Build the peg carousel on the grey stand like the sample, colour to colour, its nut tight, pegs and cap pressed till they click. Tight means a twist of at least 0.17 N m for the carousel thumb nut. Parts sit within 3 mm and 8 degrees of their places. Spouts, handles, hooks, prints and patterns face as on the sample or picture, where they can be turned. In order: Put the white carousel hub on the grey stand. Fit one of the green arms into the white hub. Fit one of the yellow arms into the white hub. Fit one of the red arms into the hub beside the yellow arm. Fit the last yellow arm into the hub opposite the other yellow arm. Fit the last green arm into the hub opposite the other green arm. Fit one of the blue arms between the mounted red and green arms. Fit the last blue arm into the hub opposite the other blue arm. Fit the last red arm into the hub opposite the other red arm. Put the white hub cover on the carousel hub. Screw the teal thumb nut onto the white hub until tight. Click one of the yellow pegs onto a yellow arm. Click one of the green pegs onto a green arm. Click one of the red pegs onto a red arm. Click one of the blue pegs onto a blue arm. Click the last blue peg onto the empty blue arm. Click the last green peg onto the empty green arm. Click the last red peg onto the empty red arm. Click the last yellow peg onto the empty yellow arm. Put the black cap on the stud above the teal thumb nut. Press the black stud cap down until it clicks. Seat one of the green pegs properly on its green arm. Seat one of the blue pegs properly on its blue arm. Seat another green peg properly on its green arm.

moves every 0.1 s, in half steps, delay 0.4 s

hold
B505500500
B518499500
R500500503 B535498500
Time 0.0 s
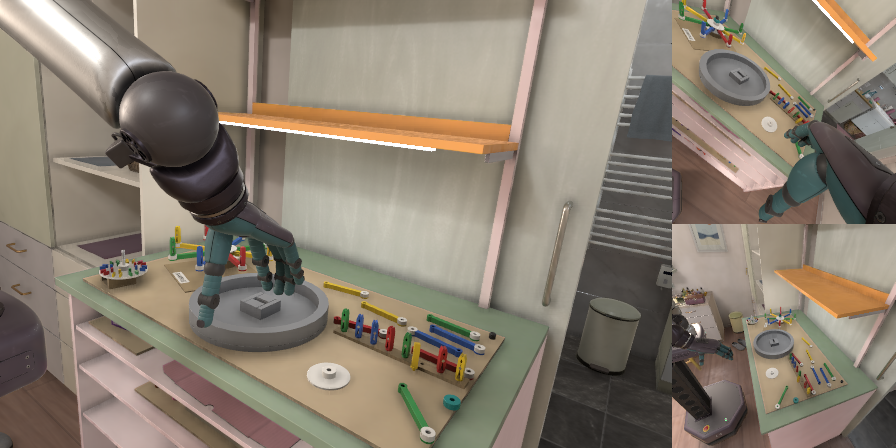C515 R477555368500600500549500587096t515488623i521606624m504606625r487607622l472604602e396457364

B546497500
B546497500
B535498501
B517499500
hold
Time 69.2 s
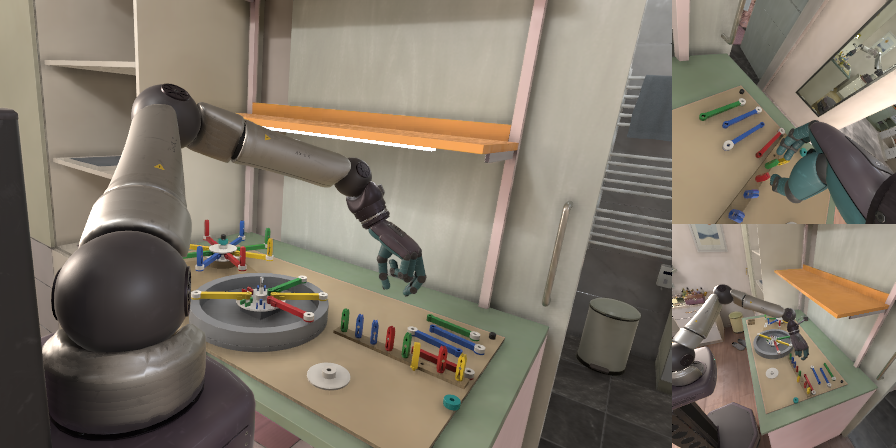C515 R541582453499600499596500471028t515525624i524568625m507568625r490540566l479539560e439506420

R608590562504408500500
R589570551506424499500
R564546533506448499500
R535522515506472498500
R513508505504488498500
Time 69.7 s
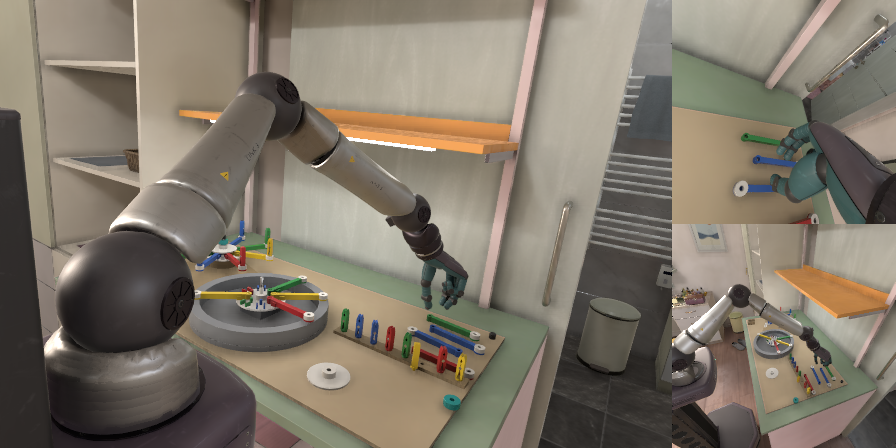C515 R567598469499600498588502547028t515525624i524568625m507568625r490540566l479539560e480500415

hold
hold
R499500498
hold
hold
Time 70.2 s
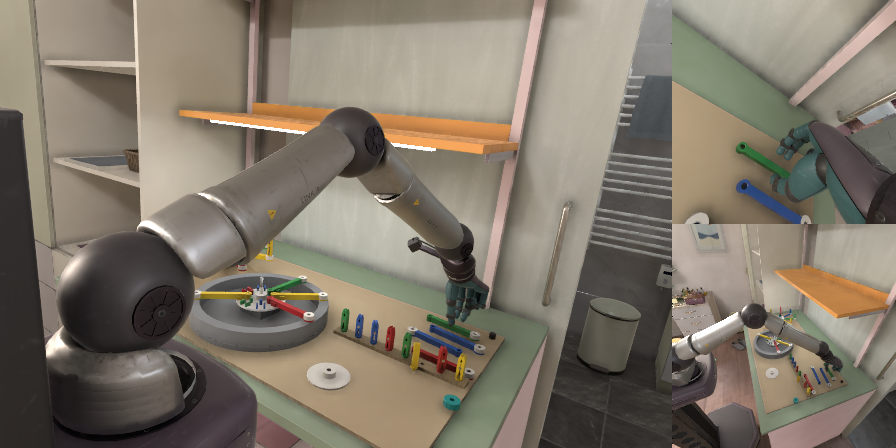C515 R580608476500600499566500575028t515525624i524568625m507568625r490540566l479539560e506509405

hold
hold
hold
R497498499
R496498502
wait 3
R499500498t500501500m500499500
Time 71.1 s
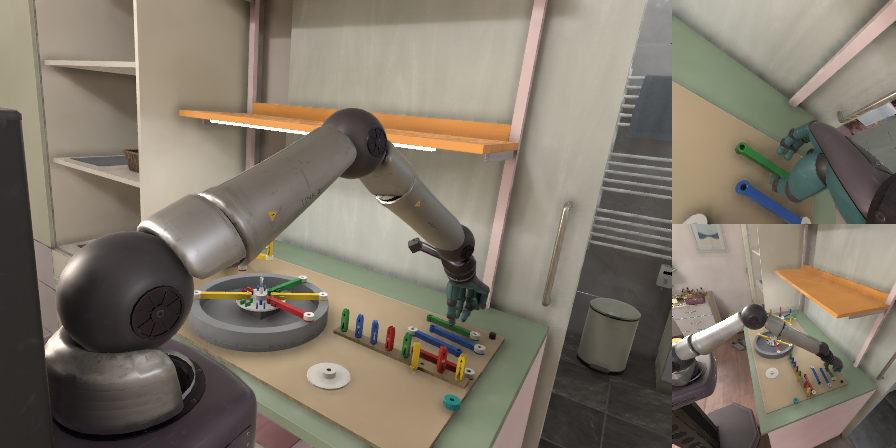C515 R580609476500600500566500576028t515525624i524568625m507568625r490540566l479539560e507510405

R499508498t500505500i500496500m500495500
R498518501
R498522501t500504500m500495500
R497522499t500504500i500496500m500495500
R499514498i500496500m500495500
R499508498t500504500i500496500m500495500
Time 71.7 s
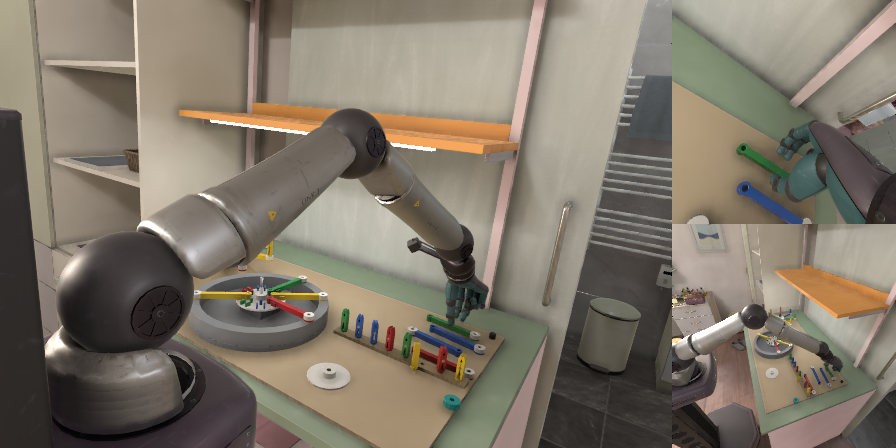C515 R580609477500600500566500576026t515526624i524568625m507567625r490540566l479539560e507510405

Rt500504500i500496500m500495500
Rt500504500i500496500m500495500
Rt500499500i500496500m500499500
Ri500496500
Ri500495500
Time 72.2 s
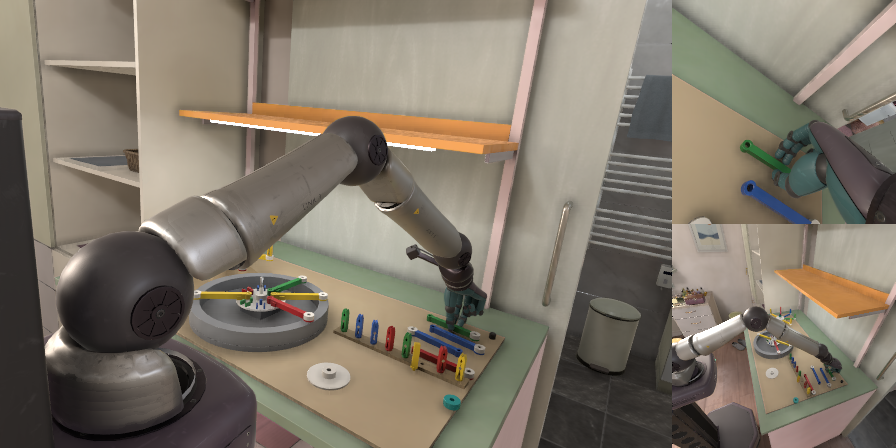C515 R579613477500600500566500576013t515532624i524561625m507559625r490540566l479539560e507512406

Rt500506499i500499500m500497499
R498494496t501512497i499497498m499494497r500500498l500500498
R498486496t501517495i498495497m499492496r500500497
R495460498t501516495i498493497m499491496l501500497
R486428497500504500500r500500497l501500497
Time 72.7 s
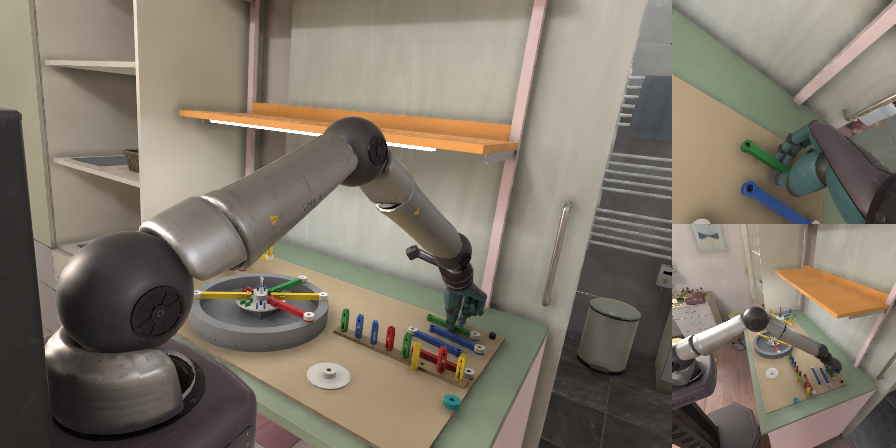C515 R579613477500600500566500576010t515532625i524556626m507557626r490540566l479539560e507513406

R460396493500512500500r500500497
R425380487500526500500l500500498
R385376482500538500500r500500497l500500498e335396528
R357384477500548500500e295412534
R340408473498554501500r500501497l500501498e275442534
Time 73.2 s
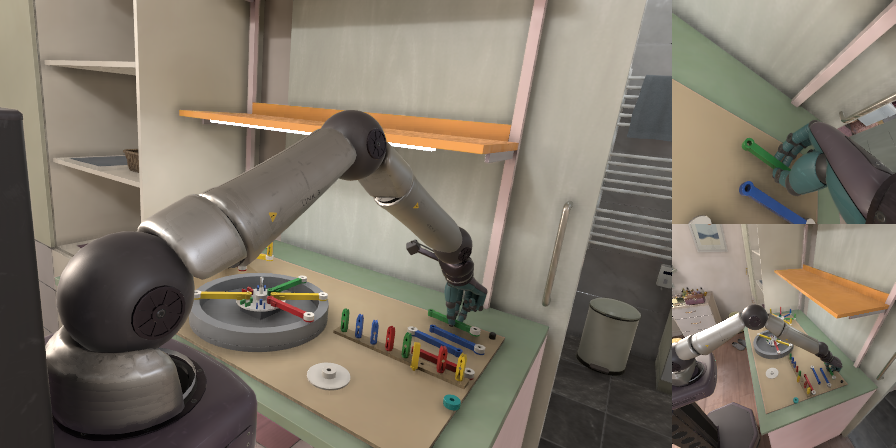C515 R579608477500600500566500575006t515535624i523557625m506556625r490540563l479539557e506509405

R333440472498558501500
R331468471498560501500
R331484473500560500500r500501498l500501498
R331492473499560498500
R331496473497558499500
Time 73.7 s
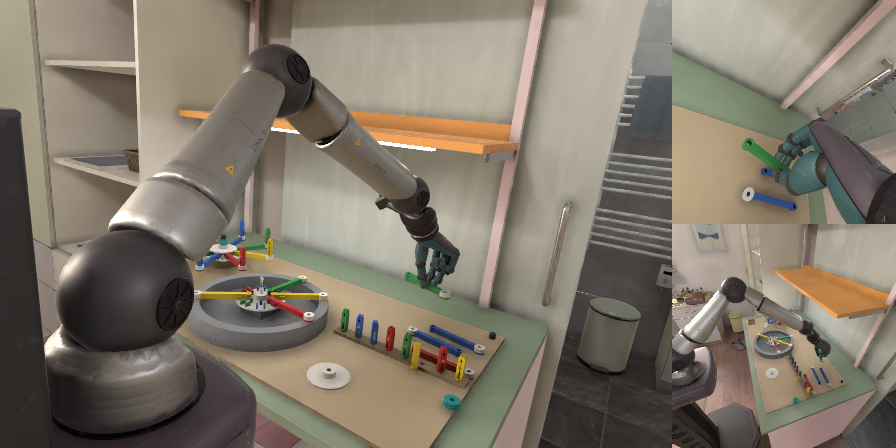C515 R556585474500600500583500556006t515535624i523556625m506556625r490540559l479539554e474490409

R330498471497558499500r499501499l500501499
R332498470498558501500
R332498470498560501500
R331500473498560501500e385558456
R331502473497560499500e400556456
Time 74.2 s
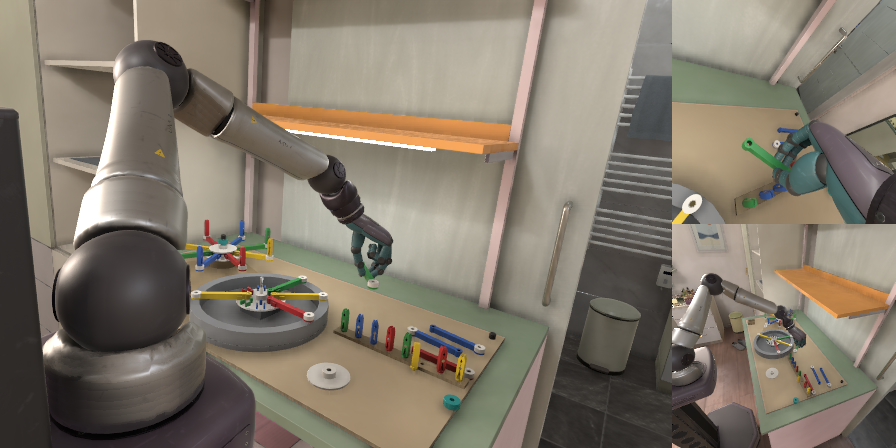C515 R522581468500600501598500518006t515535624i523556625m506555625r490541556l478541551e431494411

R329508474497558499500e414552457
R334524474498556501500e429550463
R345548474498554501500
R370570478498544501500t500516495m500493497r500501500
R405582482498532501500
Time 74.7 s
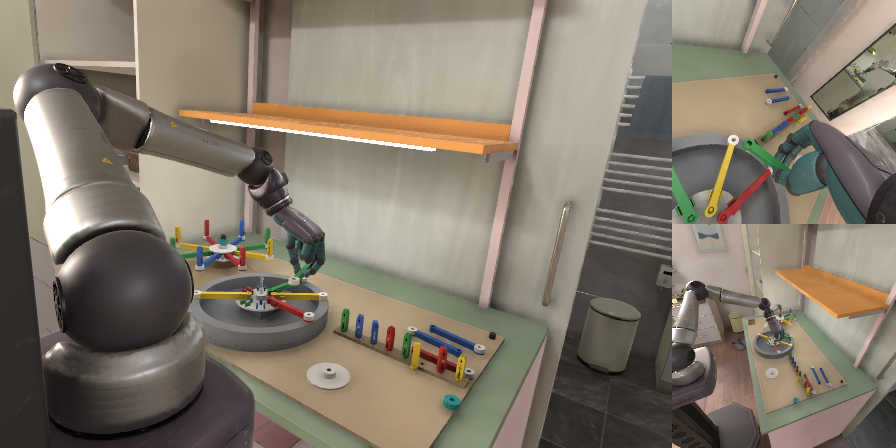C515 R487581463500600501597501476006t515535624i523556625m506555625r490542556l478542551e404505402

R442574488498520501500
R473554492
R489530496
hold
R501504497501500502500
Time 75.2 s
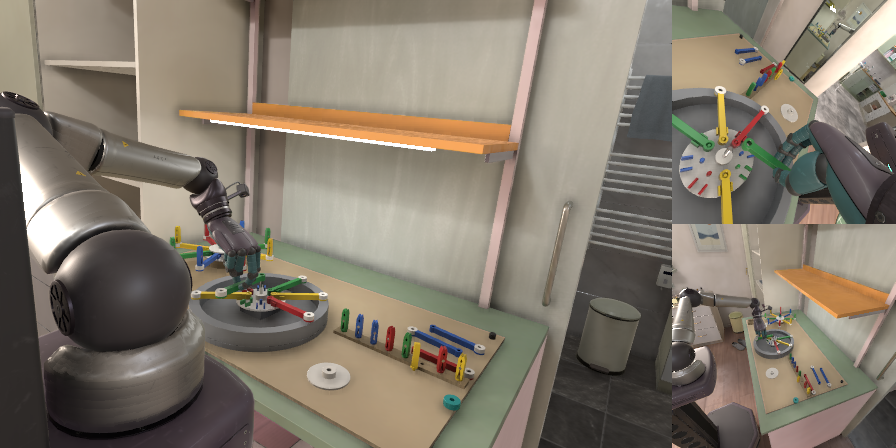C515 R457591459500600500583500444006t515535624i523557625m507556626r490543556l478542551e392515397

hold
hold
hold
Rm499491496
hold
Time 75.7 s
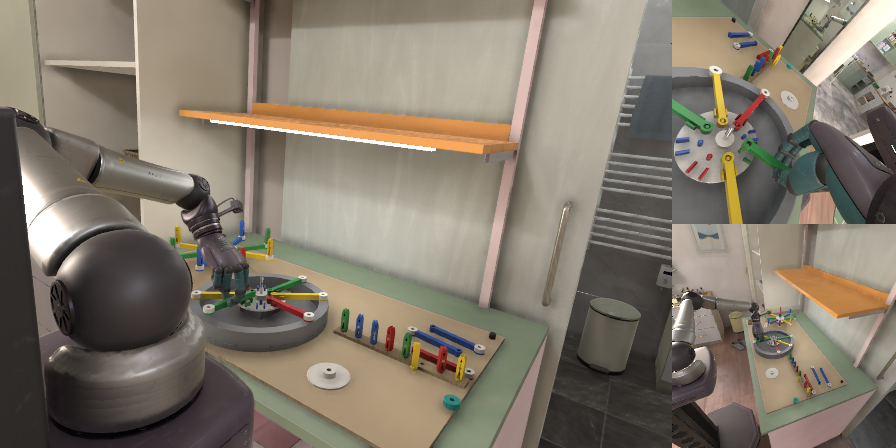C515 R453598458500600500580500440006t515535624i523557625m507556626r490543556l478542551e391519397

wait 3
R503498497
hold
hold
R501500502500496500500
R500504504498492501500
R500506504
R500508500
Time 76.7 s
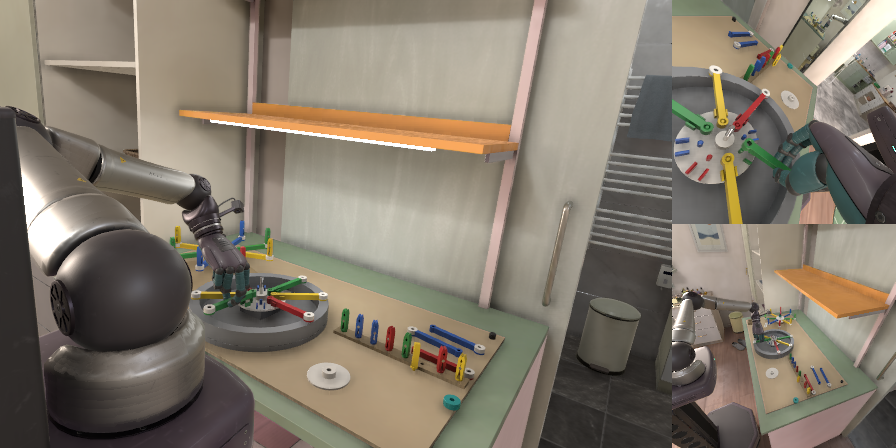C515 R454598458499600500580500440006t515535624i523557625m507556626r490543556l478542551e391519398

R499510498
R499514498i499494498
R501516497
R501516497
hold
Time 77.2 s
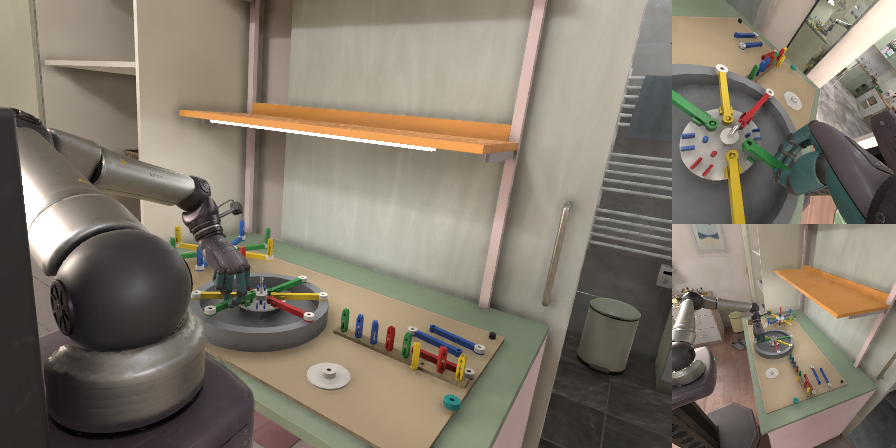C515 R454599459499600499582500443006t515535624i523557625m507556626r490543556l478542551e391519398

hold
hold
hold
Rt500508498i500497499m499495498
Rt499500500i500499500m500499500
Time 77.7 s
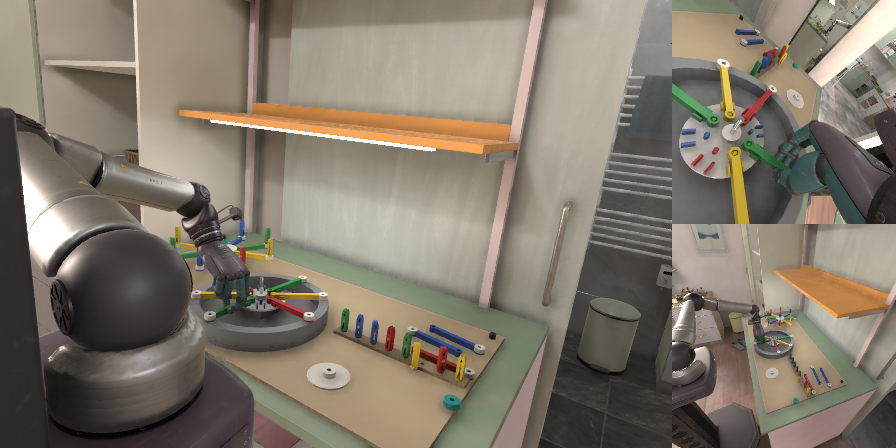C515 R454603459499600499582500443006t515535624i523557625m507556626r490543556l478542551e391521399

Rt500498500i500502500m500502500
Rt500496500i500505500m500504500
Rt500491499i500511500m500513499r500499502l500499501
Rt500491499m500512499r500497503l501497503
Rt500495500m500508500r500498506l500499504
Rm500502500r500499504l501499503
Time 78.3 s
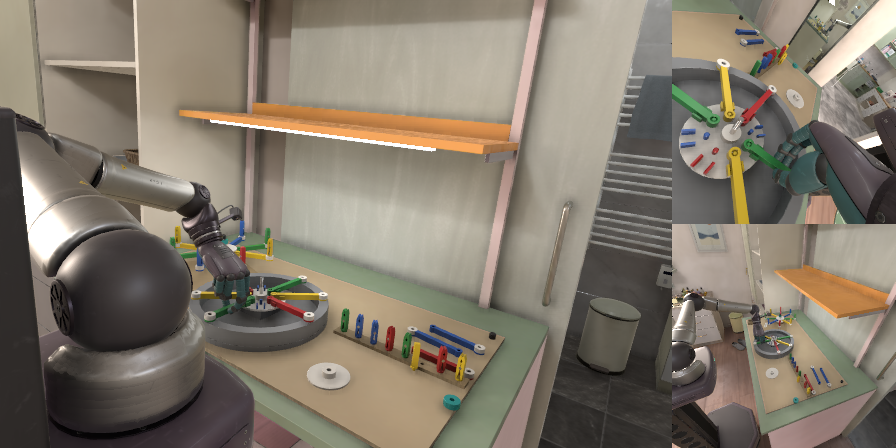C515 R454602459499600499582500443009t515533625i523557625m506557626r490543556l478542551e391521399

Rr500500503l501499506
Rr500500502
R501496497r500500502
R501492497r500500502
R508478499500498500500r500500502
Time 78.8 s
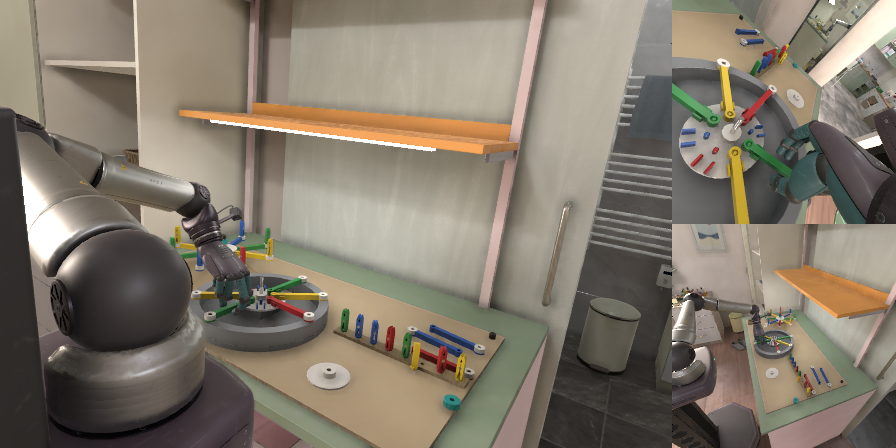C515 R454603459499600499582500443029t515525624i523568625m506569625r490540561l478540554e391521399

R522458499500492500500r500500502
R552452499500484500500r500500502e507476497
R589462499502472499500
R624480501502460499500
R649492501502452499500
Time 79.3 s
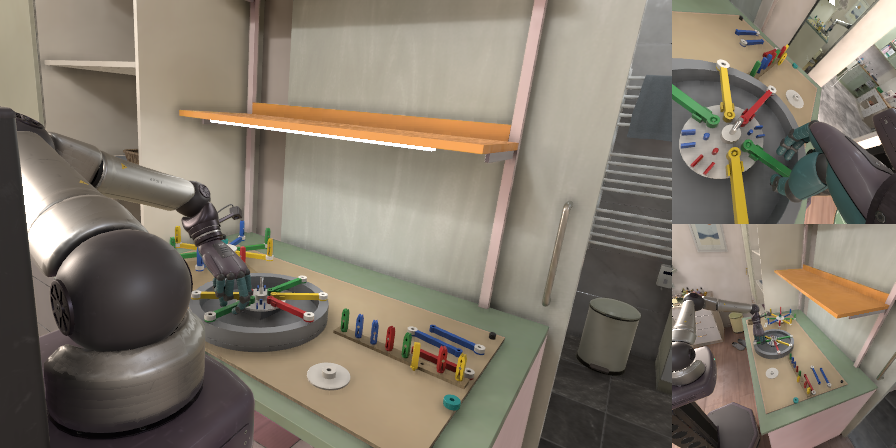C515 R454602459499600499582500443029t515525625i523568625m506569625r490540564l479539559e391521398

R662496502500448500500
R667498502500446500500
R669498503502444499500
R669498503502444499500e604450549
R668500501504444498500
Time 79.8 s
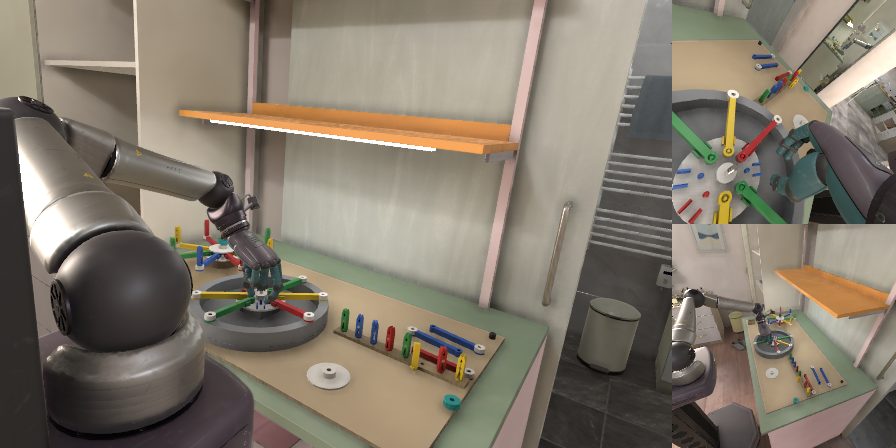C515 R472595460499600499592501461029t515525625i523568625m506569625r490540566l479539559e396515401

R668500501502444499500
R670500500504444498500
R671498502502444499500
R669498503504446498500
R665498505504446498500
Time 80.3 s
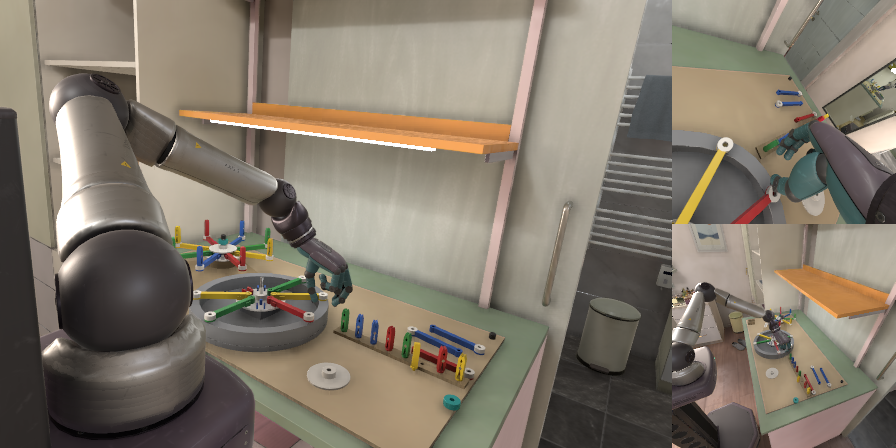C515 R506595461499600499600501500029t515525625i523568625m506569625r490540566l479539559e416505411

R661506504504446498500
R659518505504448498500
R655534505504450498500
R643552503504454500500
R623558503504460500500
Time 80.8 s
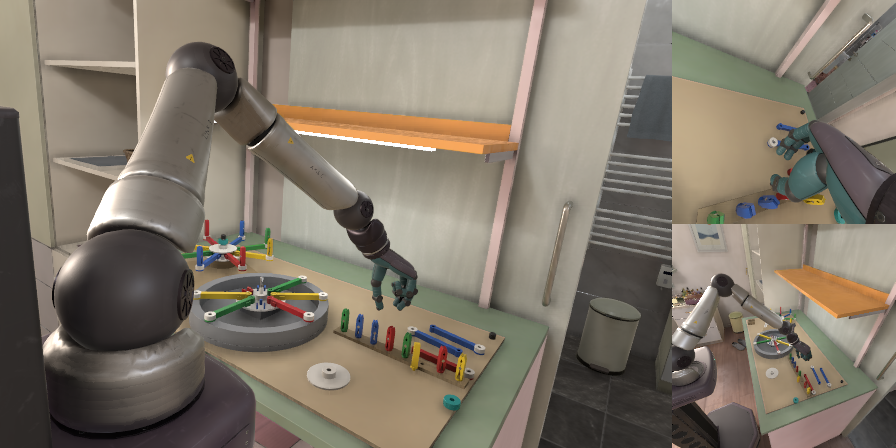C515 R541596461499600498593502538029t515525625i523568625m506569625r490540566l479539559e456491413

R590548500504472500500
R555532500504484500500
hold
R506506499502498499500
hold
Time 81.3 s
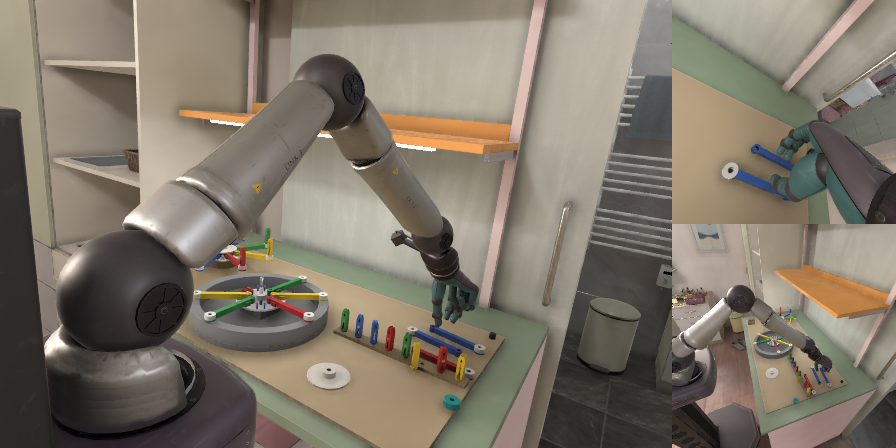C515 R571604463500600499574501567029t515525625i523568625m506569625r490540566l479539559e501495400

hold
hold
hold
hold
hold
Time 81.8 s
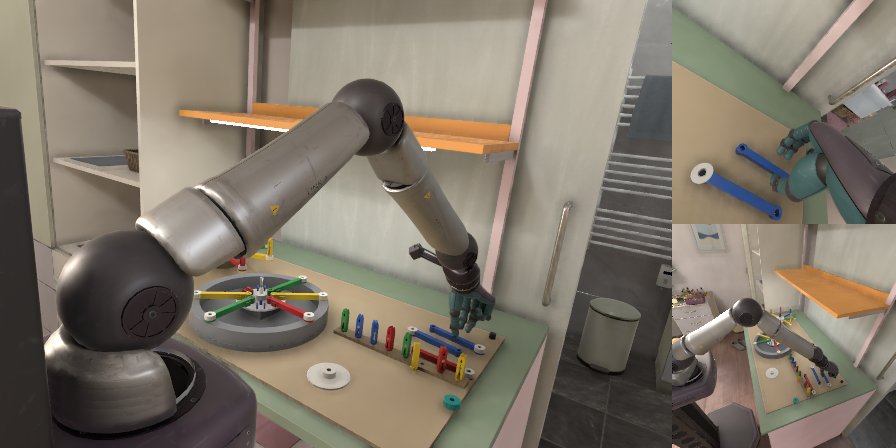C515 R578608463500600500569500572029t515525625i523568625m506569625r490540566l479539559e510500395

hold
R497498499
R496498500
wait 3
R499508498t500503500i500498500m500498500
R497518499t500506500i500495500m500495500
R497524499
R500522500t500505500i500495500m500495500
R499514498t500505500i500495500m500495500
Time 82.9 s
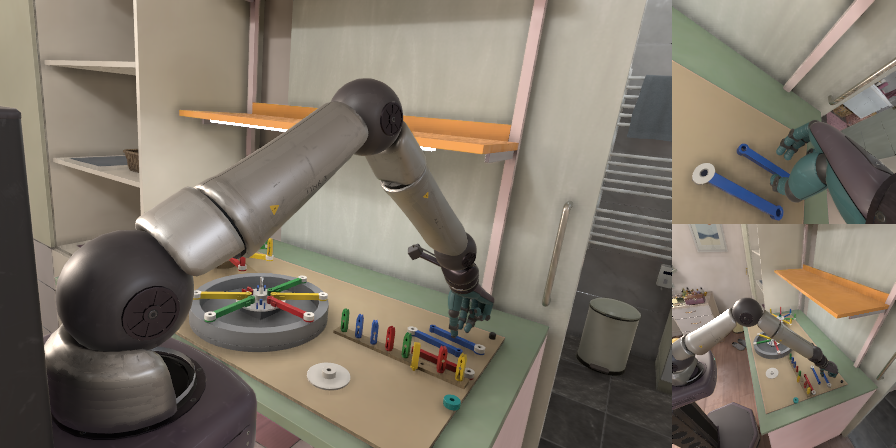C515 R578608463500600500569500572029t515525625i523568625m506569625r490540566l479539559e510500396

R499508498t500505500i500495500m500495500
Rt500505500i500495500m500495500
Rt500505500i500494500m500495500
Rt500501500i500499500m500497500
Rt501507498i499497499m500498499r500500499
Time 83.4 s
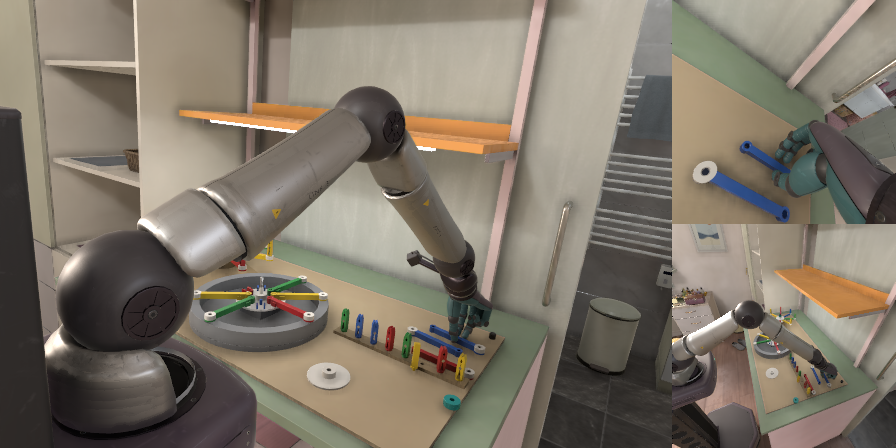C515 R578612463500600500569500572015t515532625i524562626m506562625r490540566l479539559e511503396

Rt501513495i499495497m499495497r500500497l500501498
Rt502518493i499492497m499493496l501500497
R499494498t502516494r500500497
R499486498t502516494i498491497m500492496r500500497l501501497
R492462497l501500497e478478505
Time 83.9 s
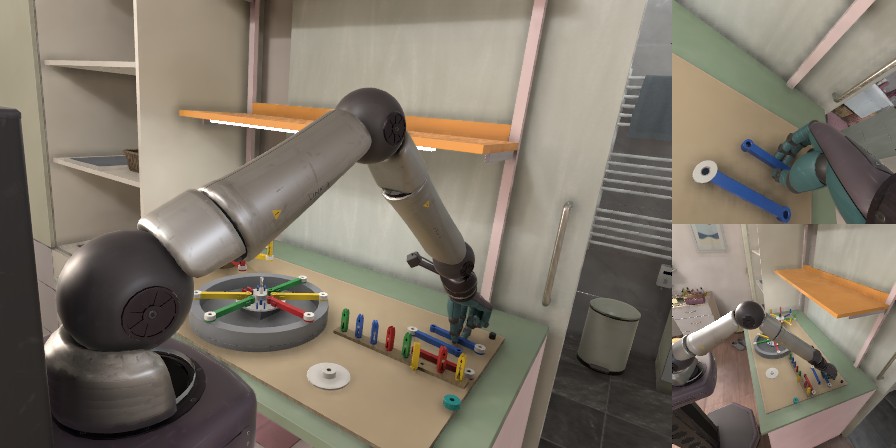C515 R578613463500600500569500572008t515535625i524558626m507558626r490540566l479539559e511503396

R479432496500502500500r500500497e458454503
R450410495500508500500r500500497l500500498e425428508
R413404494500516500500
R378424490500522500500
R353450487500526500500t501516495r500501498l500501499
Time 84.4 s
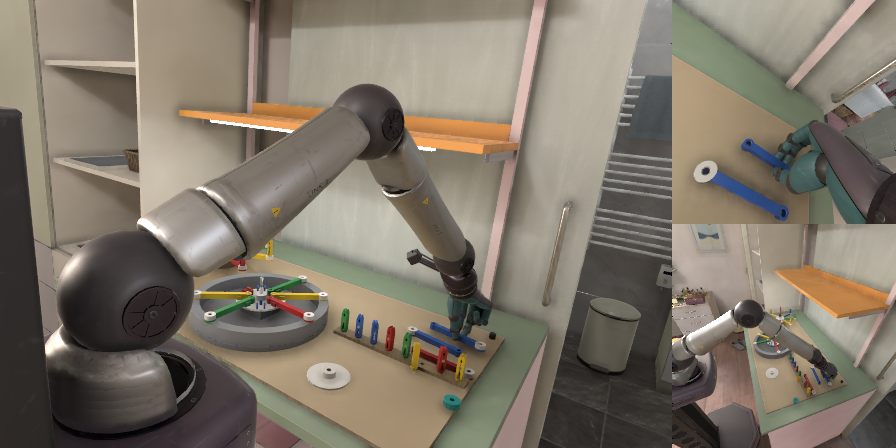C515 R577610463500600500569500572006t515537624i523558625m507558625r490540561l479539555e511502396

R341476486498528501500
R337490486498530501500
R335496486498530501500r500501499l500501499
R335498486498530501500
R334498485500530500500
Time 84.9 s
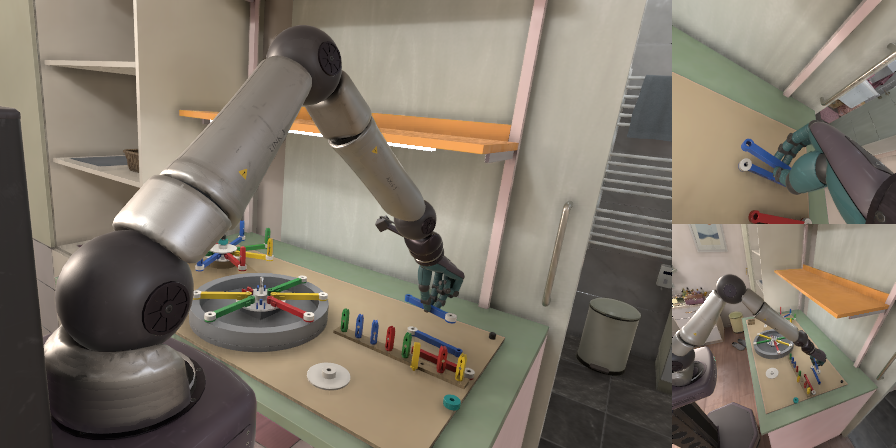C515 R556595461500600501578500563006t515536624i523558625m507558625r490541558l479540552e489486399

R336500484500530500500r499501499l500501499
R337498486500528500500
R337498486498528501500
R337498486498528501500
R337500486498530501500
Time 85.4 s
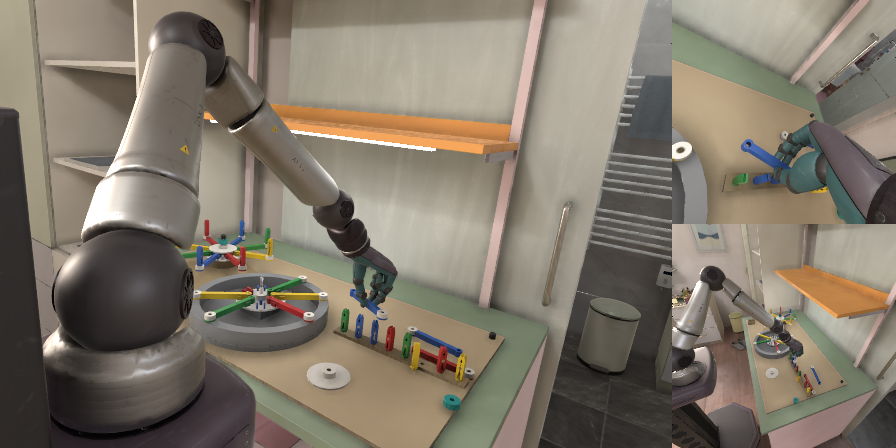C515 R522594459499600500589501545006t515537625i523558625m507558625r490542557l478541551e449484406

R346504486500528500500
R362510488500526500500
R393518490500520500500
R429522492498512501500e446548471
R463520494498506501500e470532487
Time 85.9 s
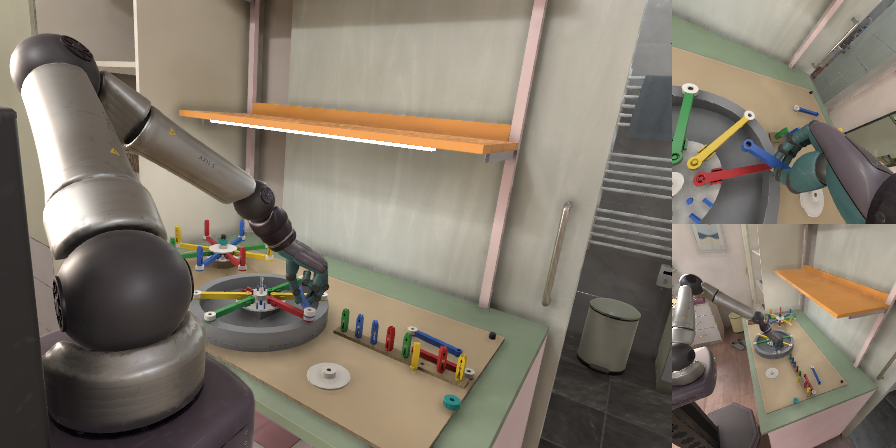C515 R488594456499600500597501526006t515537625i523558625m507558625r490542556l478542551e409495399

hold
hold
hold
hold
hold
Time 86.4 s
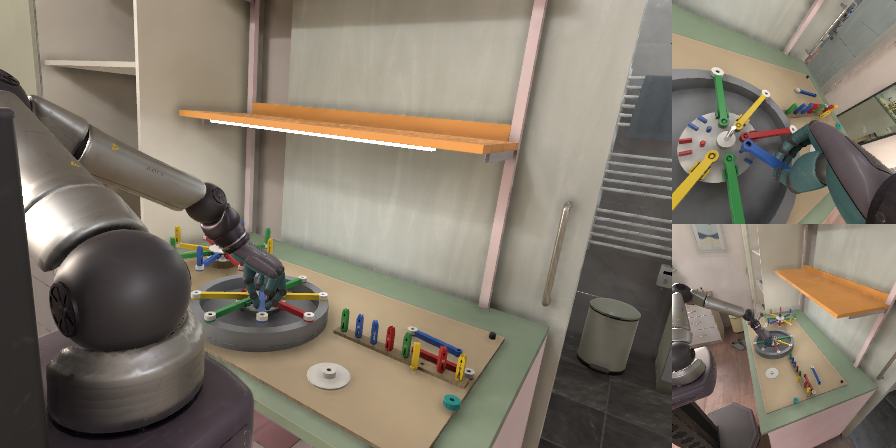C515 R470598455499600500599501515006t515537625i523558625m507558625r490542556l478542551e391506389

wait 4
R503498497
hold
hold
R501502497502502499500
R499506498501504497500
R499508498
R499508498
R501510497
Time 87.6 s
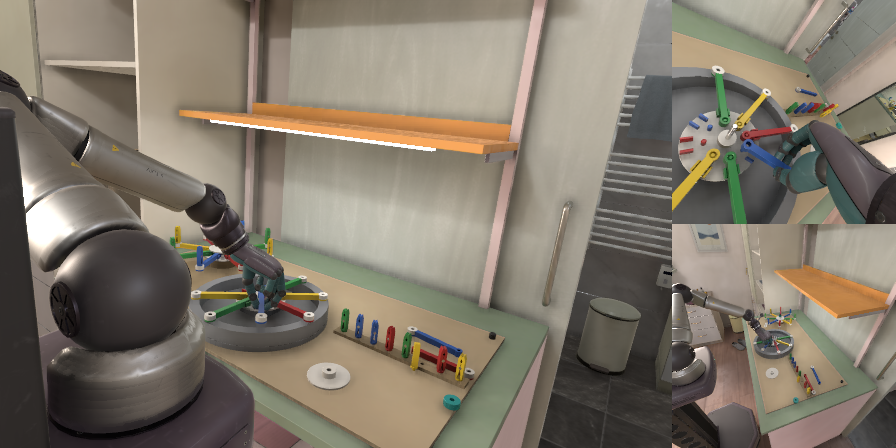C515 R470598455499600500599501515006t515537625i523558625m507558625r490542556l478542551e391507389

R501514497
R501516497
R501516497
hold
hold
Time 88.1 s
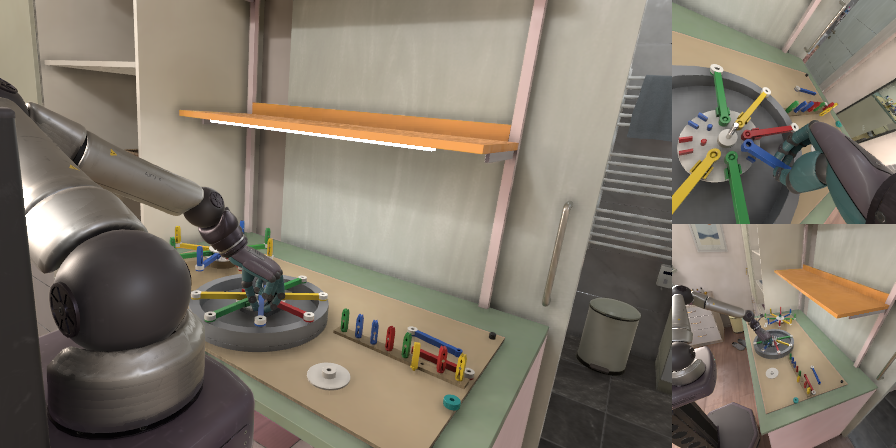C515 R470600455500600500599500513006t515537625i523558625m507558625r490542556l478542551e390509390

R501500497
hold
hold
Rt501508498i500496499m499496499
Rt500499500i500499500m500499500
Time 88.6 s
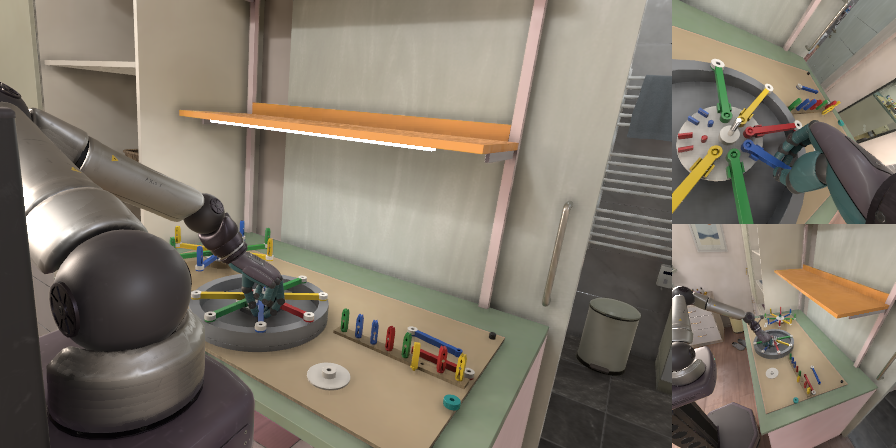C515 R470603455500600500599500513006t515536625i523557625m507558625r490542556l478542551e390510391

Rt500498500i500502500m500502500
Rt500496500i500504500m500504500
Rt500490499i500511499m500511499r500499502l500499501
Ri500510500m500510500r501497503l501497503
Rt500493500i500507500m500506500r500499506l500499504
Rt500498500i500502500r500499504l501498504
R501496497r500500503l501499506
R501492497r500500502
R507478497500498500500r500500502
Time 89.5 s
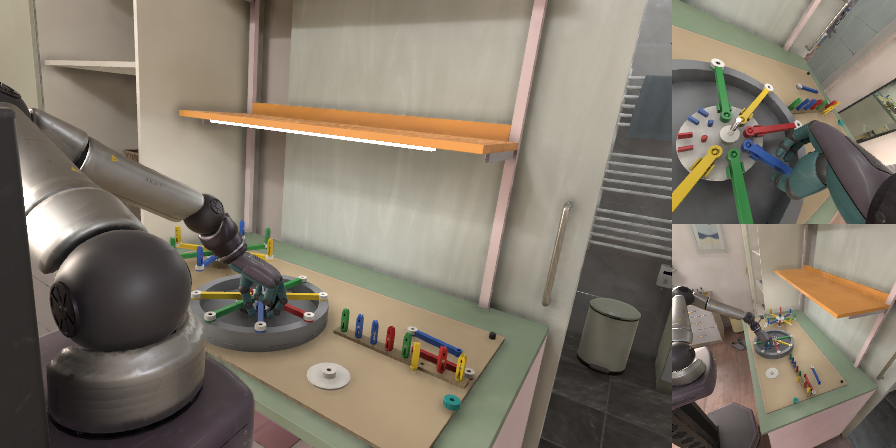C515 R470603455500600500599500513025t515527624i524566625m506567625r490541558l478541552e390510391

R519460498500496500500r500500502
R548454499500490500500r500500502
R582462504501482502500r500500502
R617478504501476502500r500500502
R644490505500470500500
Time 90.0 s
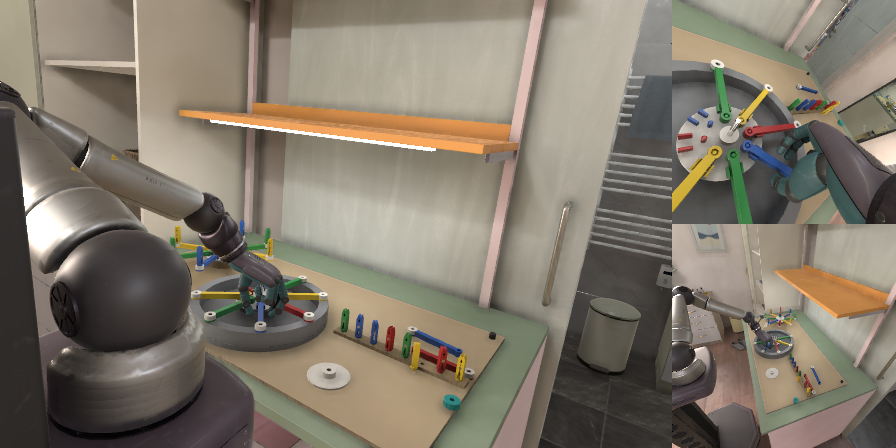C515 R470602455500600500599500513029t515525624i524568625m506569625r490540563l479539559e390510390

R659496505502468499500
R664498505502466499500
R664498505502466499500
R659498505502466499500
R657498506502466499500
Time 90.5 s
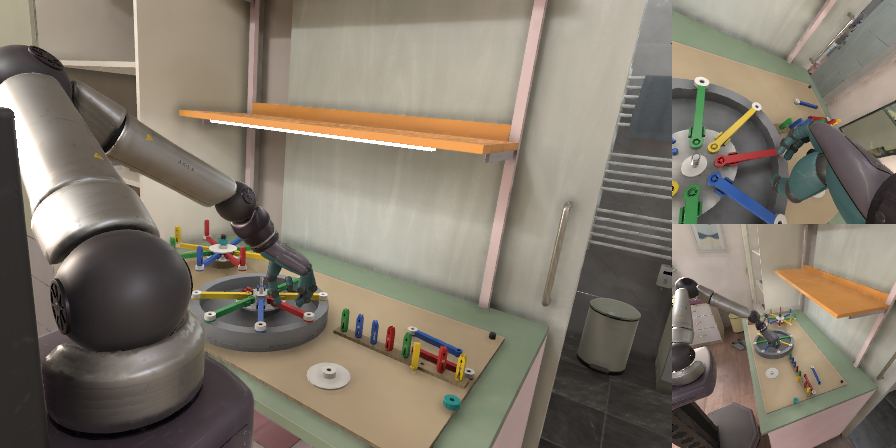C515 R487595456499600500597501526029t515525624i524568625m506569625r490540566l479539559e404498397

R653498506502466499500
R653504506502468499500
R648518505502470499500
R646534504502470499500
R636552502502472499500
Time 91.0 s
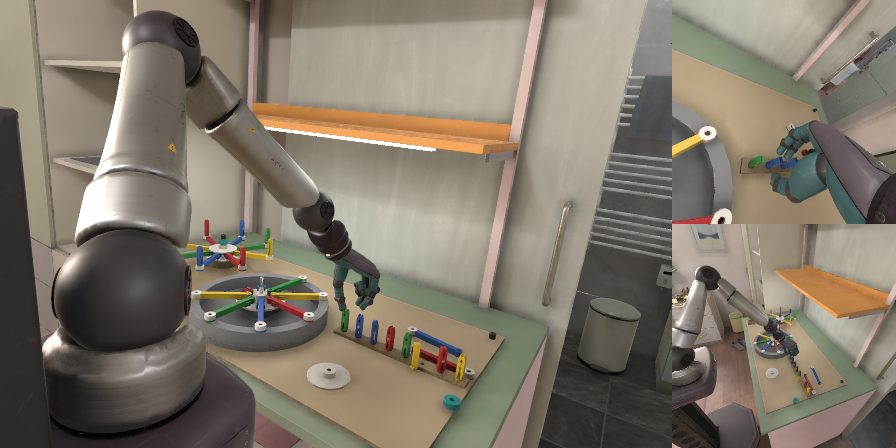C515 R520596457499600500588501548029t515525624i524568625m506569625r490540566l479539559e445483405

R623562503503474501500
R590556502503482501500
R557540501503488501500
R524522500
R508510499
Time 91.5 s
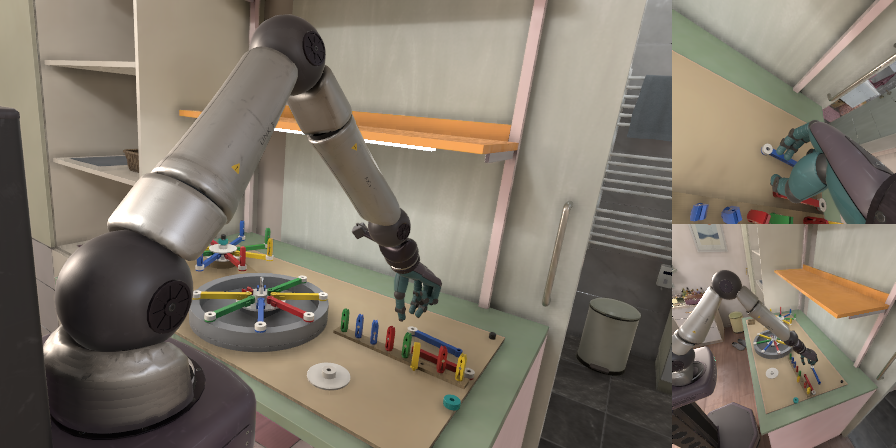C515 R551600459500600499575500567029t515525624i524568625m506569625r490540566l479539559e487484398

hold
hold
hold
hold
hold
